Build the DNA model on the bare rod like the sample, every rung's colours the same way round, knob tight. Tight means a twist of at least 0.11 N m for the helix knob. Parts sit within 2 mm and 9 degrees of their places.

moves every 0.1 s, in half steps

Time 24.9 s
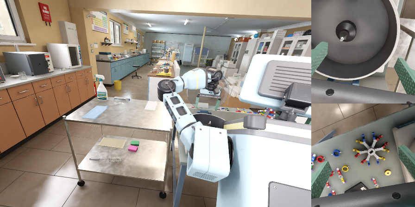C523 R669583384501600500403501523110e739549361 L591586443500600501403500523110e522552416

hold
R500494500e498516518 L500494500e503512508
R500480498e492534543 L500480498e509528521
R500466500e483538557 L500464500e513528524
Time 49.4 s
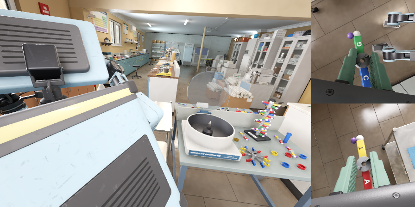C523 R352540426451587510519500598023e441536438 L387588357518597518571500429021e342539279

B572526507
B571526507
B572526507
B572526507
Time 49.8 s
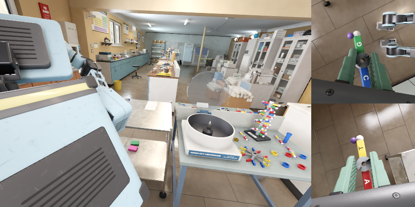C523 R317540429451587509517500599023e406536444 L354588362518597519572500431021e310539282

B571526508
B570526508
B569525507
B569525507
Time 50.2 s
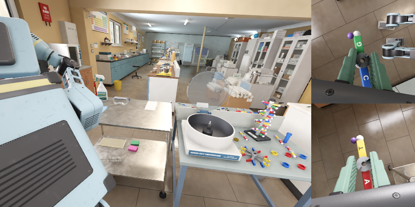C523 R283540432450586508515500599023e371536448 L321588365517597519574500433021e279539284

B566524507
B564523506
B563523506
B562523506
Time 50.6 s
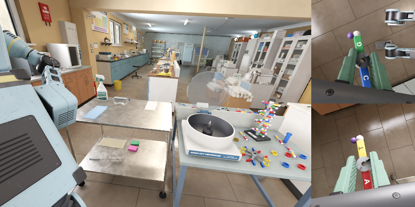C523 R252540434450586507513500599023e339536451 L290588367517597519575500434021e251539286

B559522506
B557520506
B554519506
B552519506
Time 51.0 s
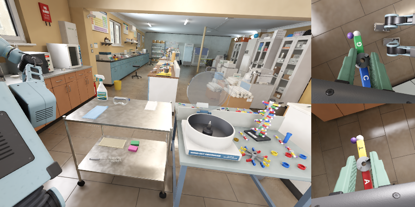C523 R223540435450587506511500599023e311536454 L263588369517597520576500435021e225539287

B549518505
B547517504
B544516504
B541515504
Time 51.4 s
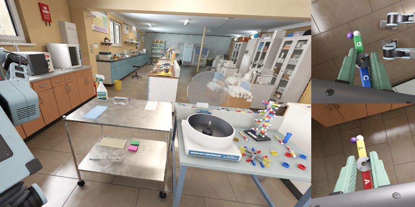C523 R200540435450587505510500600023e288536456 L241588370517597520577500436021e204539287

B538513504
B534512504
B531511504
B528510503
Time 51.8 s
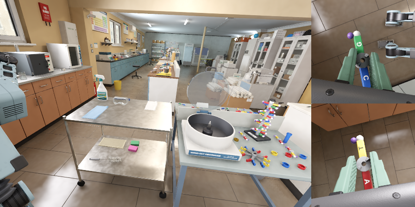C523 R183540435450587505509500600023e270536457 L225588371516597520578500437021e189539288

B524509502
B521508502
B517506502
B513504501
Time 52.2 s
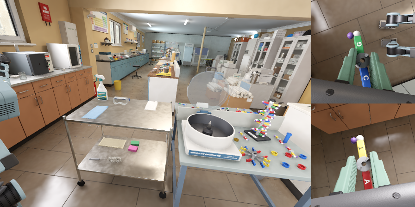C523 R172540435450587504508500600023e259536457 L214588371516597520578500438021e179539288

B510503501
B507502501
hold
hold
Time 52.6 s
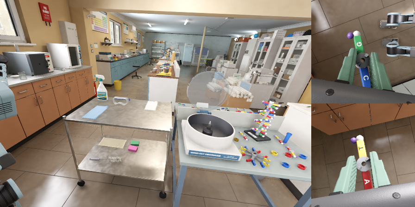C523 R169540435450587504508500600023e256536458 L211588371516597520579500438021e176539288

hold
hold
hold
hold
